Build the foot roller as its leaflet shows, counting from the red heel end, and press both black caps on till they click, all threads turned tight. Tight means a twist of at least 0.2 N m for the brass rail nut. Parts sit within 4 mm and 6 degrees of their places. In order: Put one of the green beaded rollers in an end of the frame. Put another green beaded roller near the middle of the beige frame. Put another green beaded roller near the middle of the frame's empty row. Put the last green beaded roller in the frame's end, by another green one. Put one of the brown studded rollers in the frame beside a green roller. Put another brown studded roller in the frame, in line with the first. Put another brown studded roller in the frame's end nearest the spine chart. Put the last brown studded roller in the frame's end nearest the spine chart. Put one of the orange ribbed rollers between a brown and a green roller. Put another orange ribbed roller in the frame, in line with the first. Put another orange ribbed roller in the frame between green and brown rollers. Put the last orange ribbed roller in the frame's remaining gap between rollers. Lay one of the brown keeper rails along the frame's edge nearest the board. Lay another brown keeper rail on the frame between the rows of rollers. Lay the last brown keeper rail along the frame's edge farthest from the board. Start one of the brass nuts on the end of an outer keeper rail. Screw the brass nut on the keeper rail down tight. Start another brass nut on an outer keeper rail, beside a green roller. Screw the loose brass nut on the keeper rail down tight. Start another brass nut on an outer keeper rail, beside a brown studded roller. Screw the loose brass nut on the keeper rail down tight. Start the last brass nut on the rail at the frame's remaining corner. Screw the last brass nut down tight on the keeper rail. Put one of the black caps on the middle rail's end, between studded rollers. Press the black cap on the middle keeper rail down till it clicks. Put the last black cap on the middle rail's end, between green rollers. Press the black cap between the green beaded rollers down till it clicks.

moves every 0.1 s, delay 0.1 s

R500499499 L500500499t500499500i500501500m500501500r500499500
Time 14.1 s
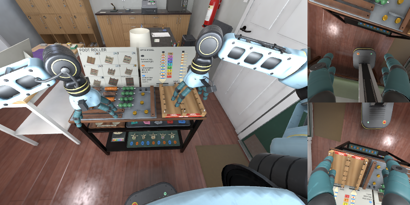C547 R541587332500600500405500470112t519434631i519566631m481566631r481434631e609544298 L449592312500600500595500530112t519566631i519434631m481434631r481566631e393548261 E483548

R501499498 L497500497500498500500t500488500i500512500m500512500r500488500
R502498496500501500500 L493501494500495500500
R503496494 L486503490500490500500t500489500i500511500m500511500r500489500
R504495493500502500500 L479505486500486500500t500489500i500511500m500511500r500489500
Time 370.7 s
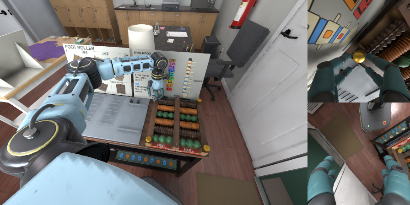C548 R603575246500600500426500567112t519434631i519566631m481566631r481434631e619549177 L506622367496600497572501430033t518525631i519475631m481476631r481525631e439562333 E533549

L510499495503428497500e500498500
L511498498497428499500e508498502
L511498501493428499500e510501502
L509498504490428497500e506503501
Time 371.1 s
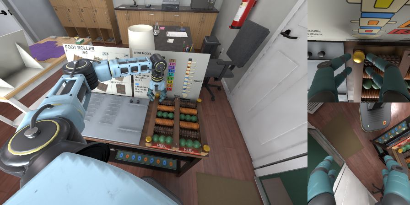C548 R603575246500600500426500567112t519434631i519566631m481566631r481434631e618549177 L510622366502600497598499518033t518525631i519475631m481476631r481525631e440562334 E533549

L507498506490428495500
L502497508491428492500
L498497509492428491500
L493497508495428489500
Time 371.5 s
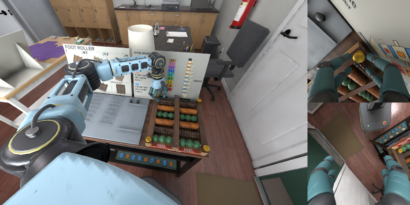C548 R603575246500600500426500567112t519434631i519566631m481566631r481434631e618549176 L511622368513599492560499580033t518525631i519475631m481476631r481525631e437563333 E533549

L492498506497428489500
L493498504499428492500
L497498502500428495500
L500499502500428498500
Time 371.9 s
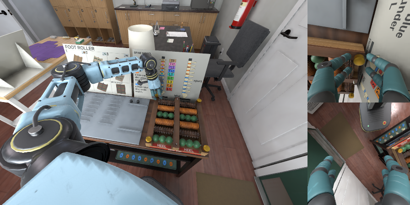C548 R603575246500600500426500567112t519434631i519566631m481566631r481434631e619549177 L510621370525597506480499598033t518525631i519475631m481476631r481525631e429564330 E533549

L502499503501428499500
L501499503501428499500e517499507
L499499503501430499500
L497499504501440500500
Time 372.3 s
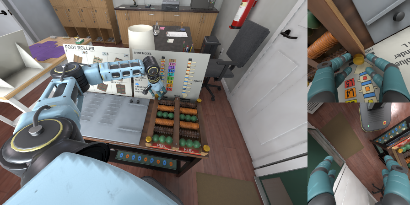C548 R603575246500600500426500567112t519434631i519566631m481566631r481434631e619549177 L510621372513596524414499551033t518525631i519475631m481476631r481525631e432564331 E533549

L497499506501452500500
L498499506501468500500
L498499503500481500500
hold
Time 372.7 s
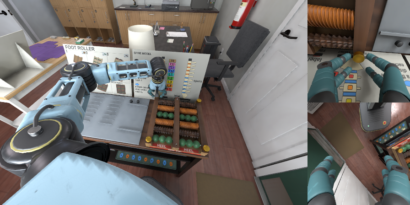C548 R603575246500600500426500567112t519434631i519566631m481566631r481434631e618549176 L509621374499596528400499500033t518525631i519475631m481476631r481525631e437564333 E533549

hold
hold
hold
Lt500495500i500505500m500504500r500496500
hold
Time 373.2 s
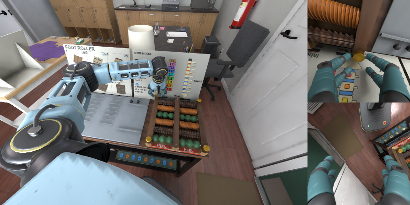C548 R603575246500600500426500567112t519434631i519566631m481566631r481434631e619549176 L508621374498596527400499495033t518525631i519475631m481476631r481525631e437565333 E533549

Lt500495500i500505500m500504500r500496500
Lt500495500i500505500m500504500r500496500
Lt500499500i500505500m500504500r500496500
L500499499500502500500i500499500m500504500r500496500
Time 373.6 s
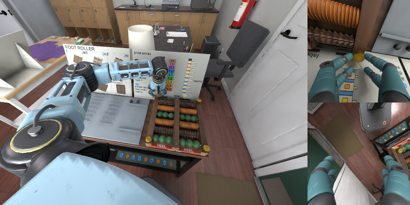C548 R603575246500600500426500567112t519434631i519566631m481566631r481434631e619549176 L508621374498596527400499495023t518519632i519480631m481481631r481519631e438565333 E533549

L501499499500513500500t500493498i500509497m500508498r500492498
L502500499500527500500t500481493i500525489m500522490r500478490
L504500499500544499500t500473487i500537479m500532481r500468481
L506499497500558499500t500476488i500534481m500524485r500476485
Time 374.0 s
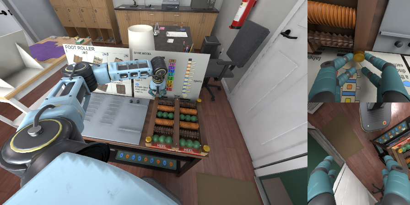C548 R603575246500600500426500567112t519434631i519566631m481566631r481434631e618549176 L509621374503596527401499514020t518518631i519482631m481494627r481506627e435564332 E533549

L506499495500567499500t500481491i500529485m500513492r500487492e485496495
L506498494500571500500t500483493i500525488m500510495r500490495
L506499493498572503500t500484494i500523490m500508496r500492496
L505499492497572507500t500485494r500492496
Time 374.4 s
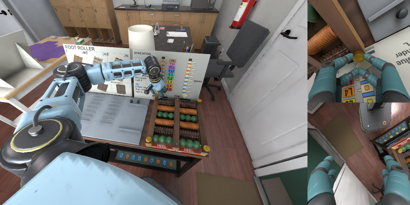C548 R603575246500600500426500567112t519434631i519566631m481566631r481434631e619549176 L512622372521596517439500579019t519517631i519482631m481495626r481506626e431564331 E533549

L504500490498572510500i500522490m500507496r500493496
L502500489500573511500i500521491m500507497r500493497
L500500489502573511500t500486494m500506497
L498500489504572511500
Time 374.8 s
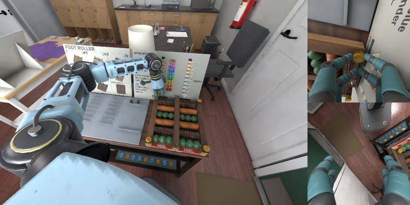C548 R603575246500600500426500567112t519434631i519566631m481566631r481434631e619549176 L513622369516599498519499598019t519518631i519482631m481494626r481506626e438564333 E533549

L496500489507572510500r500493497e513494504
L493500490509572508500
L491499492507573505500t500484494i500523490m500508496r500492496
L489499494504573502500
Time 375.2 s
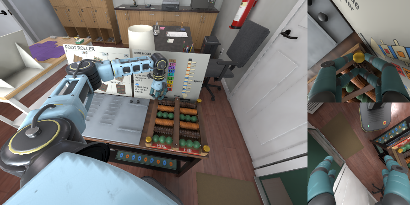C548 R603575246500600500426500567112t519434631i519566631m481566631r481434631e618549176 L511623366503600498586499551020t519518631i519482631m481494626r481506627e440562333 E533549

L489499497502572501500
L488498499501572500500
L489498502497572502500
L490497505494573504500
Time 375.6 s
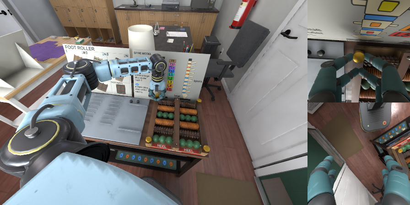C548 R603575246500600500426500567112t519434631i519566631m481566631r481434631e619549176 L507623365501600499595499470019t519518631i519482631m481494626r481506627e438562333 E533549

L492497507493573507500
L494497508493572509500
L497496508495572511500e524494505
L499497508497572512500t499485494i501522490e521491504
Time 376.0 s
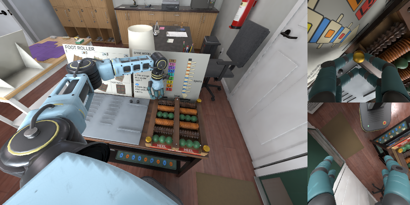C548 R603575246500600500426500567112t519434631i519566631m481566631r481434631e618549176 L505622368487599496531500405019t519517631i519482631m481494626r481506627e444562334 E533549

L501497508500572512500
L503497507502570511500
L503497505503561508500
L502497504502548504500
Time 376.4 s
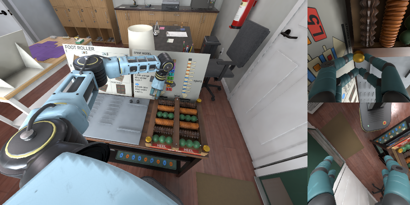C548 R603575246500600500426500567112t519434631i519566631m481566631r481434631e618549176 L505622371477597510460500408019t518517631i519482631m481494626r481506627e447559335 E533549

L501498502501532502500
L501498501500519501500t500488496i501519492m500504498r500496498
Lt500493498i501513496m500498501r500502501
Li501512496m500497501r500503501
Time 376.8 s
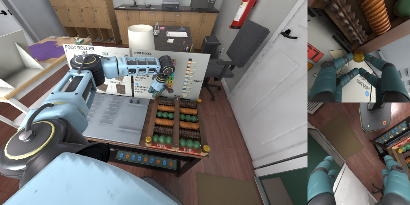C548 R603575246500600500426500567112t519434631i519566631m481566631r481434631e618549176 L506621373480596520429500430020t518518631i519482631m481493627r481507627e446558335 E533549

Lt500491497i501514495m500499500r500501500
Lt500492498i501512496m500499501r500501501
Lt500491497i501514495m500502499r500498499
Lt500493498i501511496m500499501r500502501
Lt500496499i501506498m500499500r500501500
Lt500500499i500500501m500499500r500501500
Lt500502500i500498500m500498500r500502500
Lt500504500i500496500m500496500r500504500
Lt500506500i500494499m500490501r500509501
